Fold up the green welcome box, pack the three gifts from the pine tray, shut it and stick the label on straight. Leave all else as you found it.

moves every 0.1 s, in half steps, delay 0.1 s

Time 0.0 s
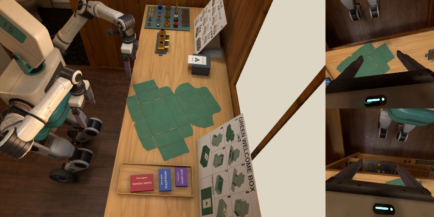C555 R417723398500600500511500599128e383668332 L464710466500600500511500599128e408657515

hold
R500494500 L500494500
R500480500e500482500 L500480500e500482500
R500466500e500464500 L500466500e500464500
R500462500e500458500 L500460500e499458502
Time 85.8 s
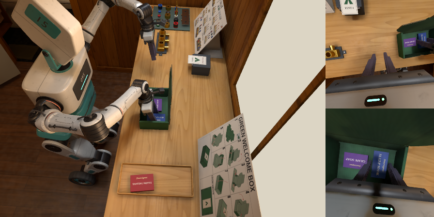C555 R498755414527596500498500400062e444673351 L494715491517598491496491400030e430660550

hold
R500474500
R500446500
R501420498498502499500
R498410490500504500510
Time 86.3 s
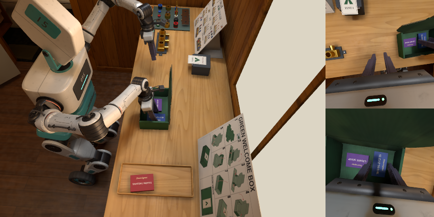C555 R498751415527596500498500400062e443670350 L494715491517598491496491400030e430660550

R495422466500516500500
R490448436500528500521e467470472
R489472420499534502500
R488488418499536502532
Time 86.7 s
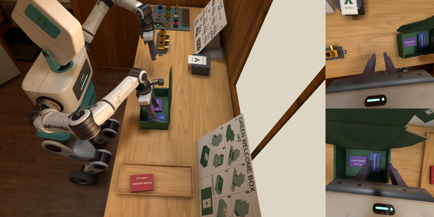C555 R497733409528596497490500401062e437663347 L494715491517598491496491400030e430660550

R488496418500536500500
R488498418500536500510
R488498418499536502500
R488500419497536501508
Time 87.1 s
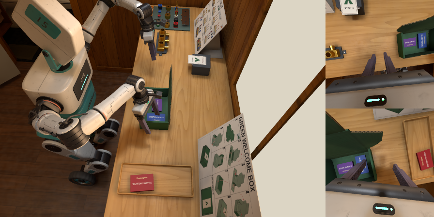C555 R495731391526596491463501407103e430662337 L494715491517598491496491400030e430660550

R488502419498536499500
R487504421500536500506e471500469
R487506421499536502500
R487506424499536502504
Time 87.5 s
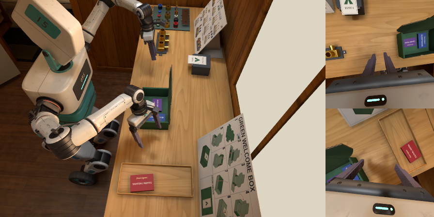C555 R492731371522596483436501423118e424663329 L494714491517598491496491400030e430660550

R488510427500536500500
R487514428498536499500
R487516430497536501500
R487518430499536502500
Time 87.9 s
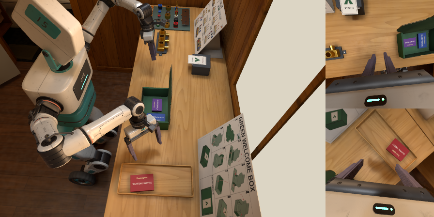C555 R489733355516596478418501443122e419666323 L494715491517598491496491400030e430660550

R487520433500536500500
R487522433500536500503e483508485
R486522435498536499500
R487520437498534499500e489522481
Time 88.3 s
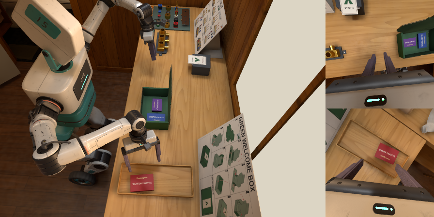C555 R486738339509596475405500468122e415669319 L494715491517598491496491400030e430660550

R489518447499528502500e494530481
R493514461499522502500e497522487
R498506479498512499500
hold
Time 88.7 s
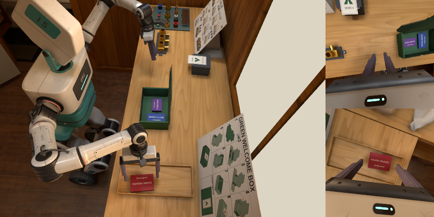C555 R484742328502596473401500490125e413673315 L494714491517598491496491400030e430660550

R500500500
hold
hold
R500524500
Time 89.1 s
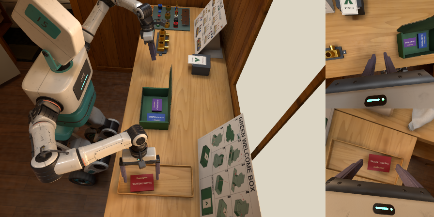C555 R483742327503596472400500491125e413674315 L494715491517598491496491400030e430660550

R501546498
R500550496
R499540497
R498530499
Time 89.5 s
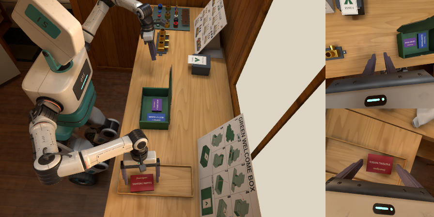C555 R484750326502596472400500491125e414676314 L494715491517598491496491400030e430660550

R500522500
R500512500
hold
hold
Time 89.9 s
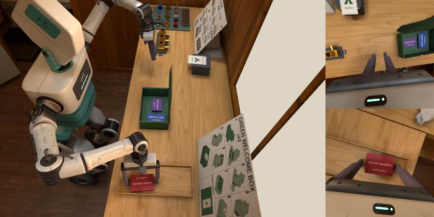C555 R483754326503596472400500491125e414678314 L494715491517598491496491400030e430660550

R500500500500498500460
R500500500500498500460
R500500500500500500460
hold
hold
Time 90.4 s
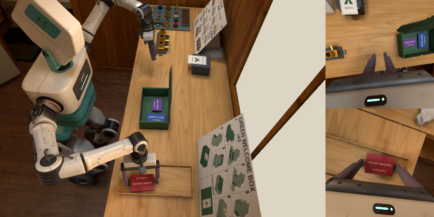C555 R483754326503596472400500490124e414678314 L494715491517598491496491400030e430660550

R502500501500500500460
R500500500500500500490
R500500500500500500490
R500500500500500500490
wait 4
R500472500
R500446504500498500500
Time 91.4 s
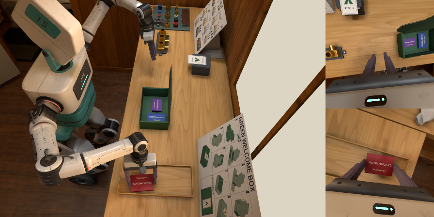C555 R484754326503596472400500491104e414678314 L494715491517598491496491400030e430660550

R504430522500488500500
R508428542500478500500
R511442557499470502500
R513462567499464502500
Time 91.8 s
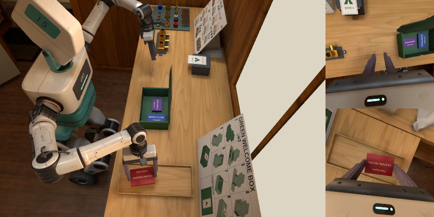C555 R484741331505596473402500482104e414674315 L494715491517598491496491400030e430660550

R513476570500462500500
R513482570503462499500
R514484573502462501500
R514486577500462500500
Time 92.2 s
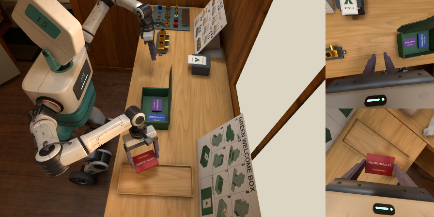C555 R487734344512596474409500458104e418670319 L494715491517598491496491400030e430660550

R513488579500462500500
R512492581502462501500e523484530
R513494583502462501500
R514494586501462498500
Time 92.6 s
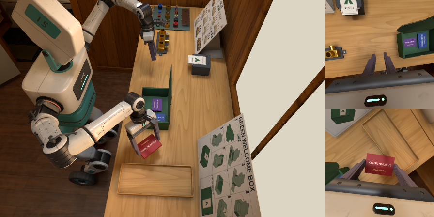C555 R490731364518596480428499431104e423667326 L494715491517598491496491400030e430660550

R512498590501462498500
R511500591500464500500
R513502592502464501500
R512504594503462499500
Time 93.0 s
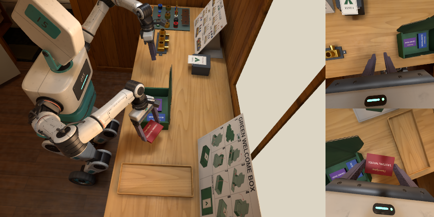C555 R493731383524596485450499413104e430665334 L494714491517598491496491400030e430660550

R512504594501462498500e529496549
R513504597500462500500e531498554
R512504599500462500500e532502557
R512506599503464499500
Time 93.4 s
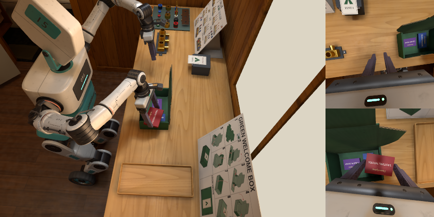C555 R496732404526596493477499403104e438665346 L494715491517598491496491400030e430660550

R511510584503474499500
R508512563501486498500
R505508534
hold
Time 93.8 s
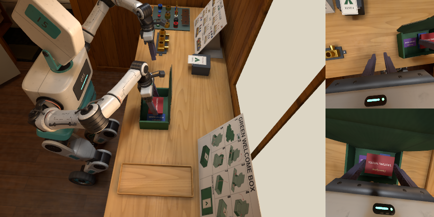C555 R498734421527596499496500400104e444667357 L494714491517598491496491400030e430660550

hold
R498500499
R499504502
R500520500
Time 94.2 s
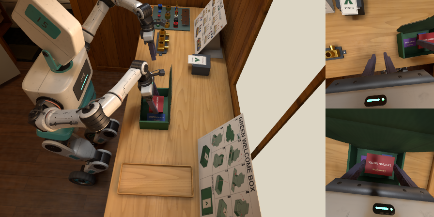C555 R498734424528596499497500400104e444667358 L494715491517598491496491400030e430660550

R501540498
R501558498
R500564500
R500550500
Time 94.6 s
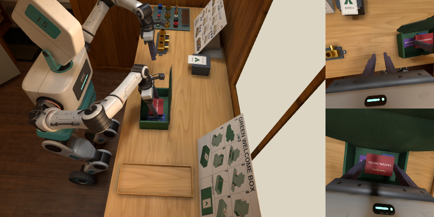C555 R498742424528596499497500400104e445670358 L494715491517598491496491400030e430660550

R498532499500498500510
R498514499500500500508
R500504500500500500500
hold
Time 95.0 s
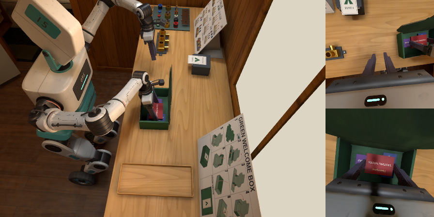C555 R498750424528596499497500400113e447674357 L494715491517598491496491400030e430660550

hold
hold
hold
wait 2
R500474500 L507500495504512502500
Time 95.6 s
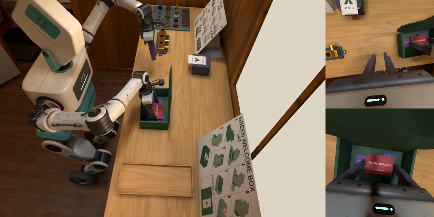C555 R498750424528596499498500400112e447674358 L494715491517598491496491400030e430660550

R501448498500498500495 L514500489507528504500
R502426487498492504500 L520500483509542505500
R502416474495480506484 L524500479511552505500
R502430452493462510500 L527500478512556506500
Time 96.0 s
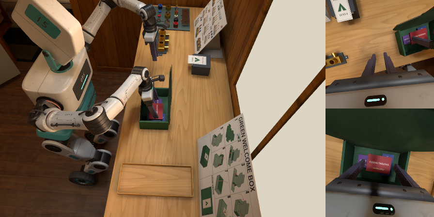C555 R498740423527596499501499400108e445670357 L496714489513599492477495403030e434659546

R503452434489448512488 L527500478512558506500e539494450
R503470425489444512500 L529500479512558506500e536494447
R503478425486442513488 L529498479512556506500
R504482426486442513500 L529498479510556507500
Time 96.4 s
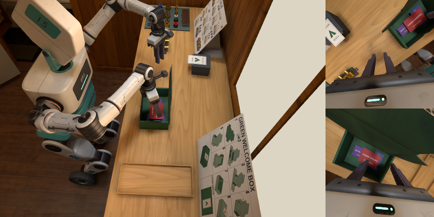C555 R499728410519598501535494407084e441669349 L502714484505600498438501421030e443659535

R505484424486442513488 L528500481511556505500
R505486424486442513500 L528500481512558506500
R508484428486442513488e497496496 L528500481512558506500
R514482433486442513500 L531500480512556506500
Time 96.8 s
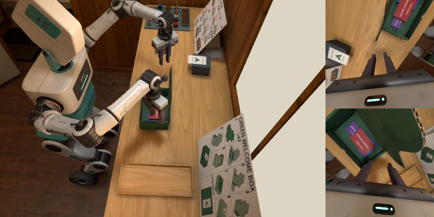C555 R500724393510600497573491432060e440671344 L509714480500600505411502455030e451660522

R519478440486442513488 L530498482513554505500
R535472455486442513500 L524498483509546505500
R549468471486442513494 L517500489507536504500
R554468492488452510500 L511500497504520502500
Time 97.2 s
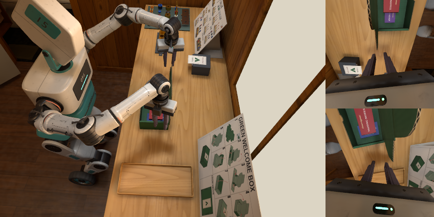C555 R505719380502600491595496470036e442670348 L515714476499599514400500493030e456662510

R548474502490464506500
R529486504494480504500 L500500500
R510496503
hold
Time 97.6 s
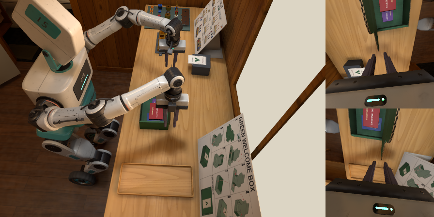C555 R514714379498599485600501497030e447670366 L516714475499599515400499502030e457663507

hold
hold
hold
R501500525509500500500 L499500475491500500500
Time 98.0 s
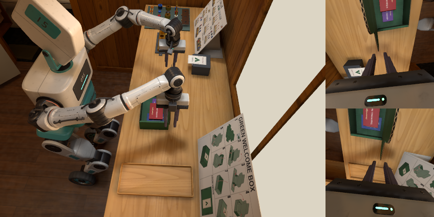C555 R514714379499599484600501498030e447670366 L516714475499599515400499502030e457663507

R499500549519500503500 L498500452483500502500
R500500556521500502500 L498500443480500503500
R502500553518500500470 L500500448481500502470
R500500534512500499500 L499500468488500501500
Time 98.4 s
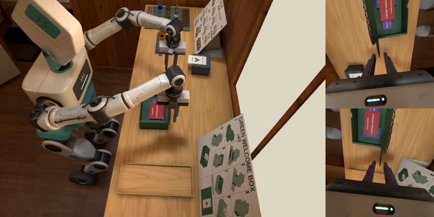C555 R514714387498600495600502498030e448671369 L516714467498600506400498502030e458664506

L499500488
hold
hold
hold
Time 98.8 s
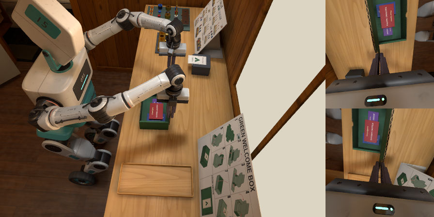C555 R514714392498600500600502498007e448671369 L516714463498600500400498502004e458665505

R498500499499502502500 L499500502500496500500
R496500500499516502500 L495500502500484500500
R491500500500532500500 L488500501500470500500
R484500501498548499500 L483500498500454500500e491486513
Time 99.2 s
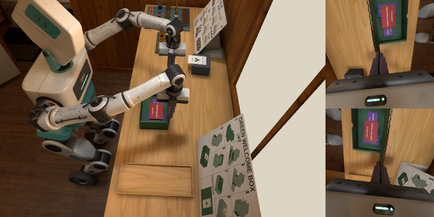C555 R514714392498600500600502496002e448671369 L515714463498600500400498499002e458665505

R480500503497560501500 L482500495500440500500e488482510
R480500508497568501500 L480500492502432501500
R478500511497572501500 L480500490502428501500
R481500515497572501500 L480500485502426501500
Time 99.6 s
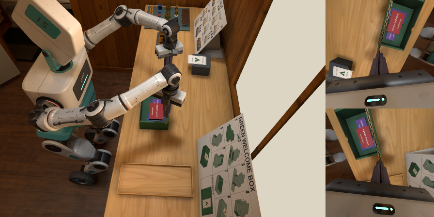C555 R511714392498600500591502458002e447670363 L512714462498600500407498462002e456661508

R482500518499574502500 L484500483502426501500
R485500520499574502500 L487500482502426501500
R487500520498572499500 L486502479501426498500
R485504521499570493500e486482479 L483504480500430491500e479472505
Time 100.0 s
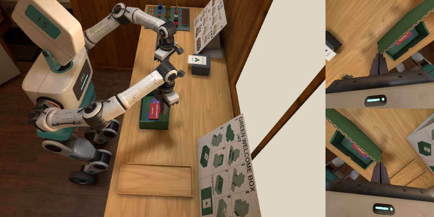C555 R507714396498600500555501417002e445669361 L508714459498600500441499419002e454659507

R480506521501564485500 L481506481498436486500
R479508519503552481500 L480508483497448480500
R481510515505540478500 L480510487496460478500
R478514509503524472500 L476514494495478470500
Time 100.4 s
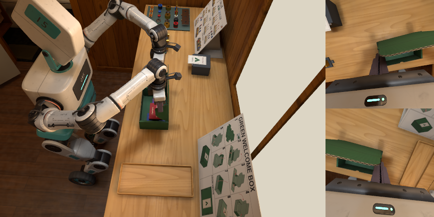C555 R502715400509600500505499400002e441665353 L503715454508600500492501400002e448652510

R471520503500508464500 L471520499499492463500
R469526500499500459500 L470524501500498457500
R469528500500500457500 L468528501500500457500
R469532500499500459500 L470532502500500457500e472486519
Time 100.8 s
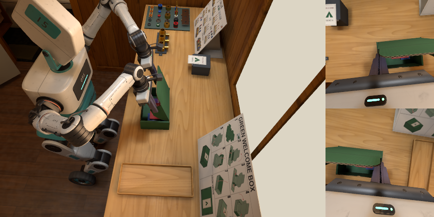C555 R497719402536593499495501400002e432663339 L498719453536593499502499400002e438645519

R471534499498500461500 L472534501500500460500e494500512
R479532501500502466500 L479530501500498464500e500498496
R484524501500502473500 L485522499499498472500e505498487
R491514500500500487500 L492512498498500486500e506502492
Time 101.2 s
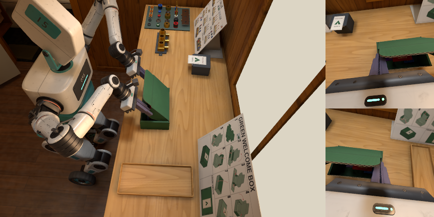C555 R491725402563577499495502400002e426663332 L492725453563577499501498400002e434642521

R497506501
hold
hold
R499502502500500500518 L500500500
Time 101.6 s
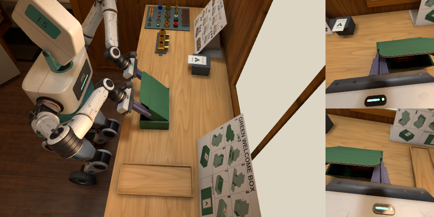C555 R490727402568573499495502400002e426664331 L491727453568573499500498400002e435643520

hold
hold
hold
hold
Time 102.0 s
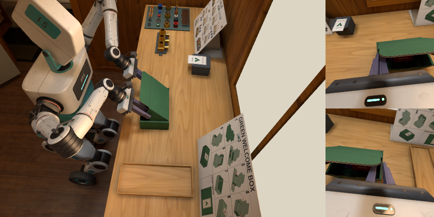C555 R490727402568573499495502400020e426664331 L491727453568573499500498400002e435643520

hold
R496494498
R489484499
R475468501
R459452501
R461454484512500508508
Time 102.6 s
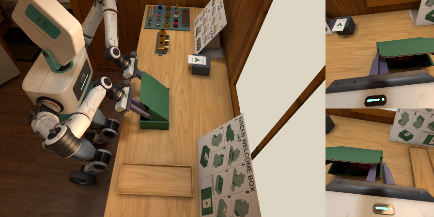C555 R487724402568573499495503400020e424662331 L491727453568573499500498400002e435643520

R479474458532498521500e432540418
R492490451549498532500
R491496469557498538500
R492498489559496539500
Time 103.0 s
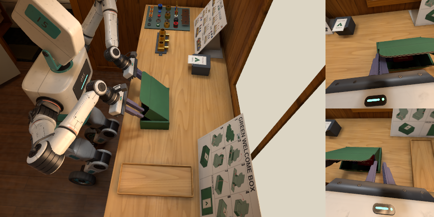C555 R481717396560579511495518402020e411669316 L491727453568573499500498400002e435643520

R491496500561496538500
R491494504561498538500
R493490505560498540500
R495486509560496540500
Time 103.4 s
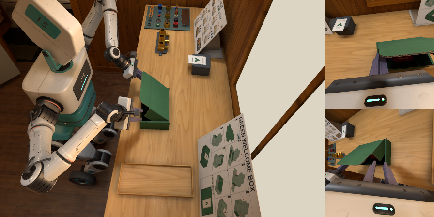C555 R479716394536579550486557419028e404683308 L491727453568573499500498400002e435643520

R499484511561496538500
R501482512559498537500
R503480511559498537500
R506478510561496538500
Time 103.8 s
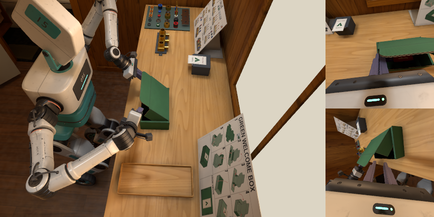C555 R479712396511551585464582456028e405693306 L491727453568573499500498400002e435642520

R508476511561496538500e521538507
R510478507556498536503e519534507
R507482504543498529500
R504488502528498519500
